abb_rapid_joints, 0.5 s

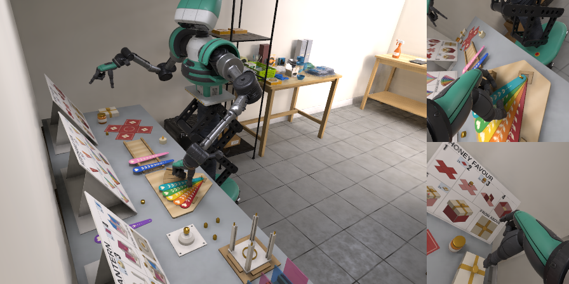R joints 13 41 -5 127 23 -74 27, 513 -269 208, 30 -3 -95, 95 0 30, 72, tips 15 -12 123, 15 106 124, 6 44 75, -10 40 67, -21 39 59. L joints 59 85 -89 72 137 -69 -128, 339 513 18, 10 2 -99, 3 100 2, 20, tips 17 -23 106, 17 -71 108, 6 -43 73, -10 -41 64, -21 -40 58. Torso joints 282. Base. Camera 717 1381 747, -43 -76 -49, -88 47 6
T_ROB_R: MoveAbsJ [13.2,40.6,-4.6,127.2,22.9,-73.9,26.6], vmax, fine, tool0;
T_ROB_R: g_MoveTo 72.0;
T_ROB_R: Set_thumb [15.1,-12.3,123.0];
T_ROB_R: Set_index [15.4,105.5,123.8];
T_ROB_R: Set_middle [5.9,43.9,74.7];
T_ROB_R: Set_ring [-10.1,39.9,66.6];
T_ROB_R: Set_little [-21.0,39.1,59.2];
T_ROB_L: MoveAbsJ [59.5,85.2,-88.8,72.0,137.4,-68.9,-128.0], vmax, fine, tool0;
T_ROB_L: g_MoveTo 19.5;
T_ROB_L: Set_thumb [16.6,-22.5,106.3];
T_ROB_L: Set_index [16.9,-70.8,107.5];
T_ROB_L: Set_middle [6.4,-43.3,73.4];
T_ROB_L: Set_ring [-9.8,-40.6,63.8];
T_ROB_L: Set_little [-21.3,-39.5,58.4];
Set_torso [281.7];
Set_base [0.0,0.0,0.0];

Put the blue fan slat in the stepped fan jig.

T_ROB_R: MoveAbsJ [13.2,40.6,-4.7,127.2,22.9,-73.9,26.6], vmax, fine, tool0;
T_ROB_R: g_MoveTo 71.5;
T_ROB_R: Set_thumb [14.9,-11.9,123.1];
T_ROB_R: Set_index [15.7,105.6,124.2];
T_ROB_R: Set_middle [5.8,43.0,75.2];
T_ROB_R: Set_ring [-10.3,40.3,66.5];
T_ROB_R: Set_little [-20.7,39.1,59.2];
T_ROB_L: MoveAbsJ [60.9,87.9,-86.9,75.0,135.7,-71.0,-125.2], vmax, fine, tool0;
T_ROB_L: g_MoveTo 20.0;
T_ROB_L: Set_thumb [16.7,-22.5,106.3];
T_ROB_L: Set_index [16.8,-70.9,107.5];
T_ROB_L: Set_middle [6.4,-43.3,74.0];
T_ROB_L: Set_ring [-9.8,-40.1,65.3];
T_ROB_L: Set_little [-21.0,-39.6,58.7];
